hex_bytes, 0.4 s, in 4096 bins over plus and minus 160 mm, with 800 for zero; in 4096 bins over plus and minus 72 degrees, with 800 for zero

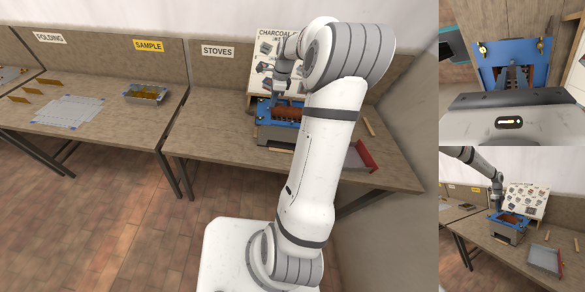R 239 463 616, -1 100 -1, 18 1 98, 19. Base. Camera 674, 0 78 62, 100 0 0

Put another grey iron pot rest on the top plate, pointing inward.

81E8028147F880480BFFF800800800
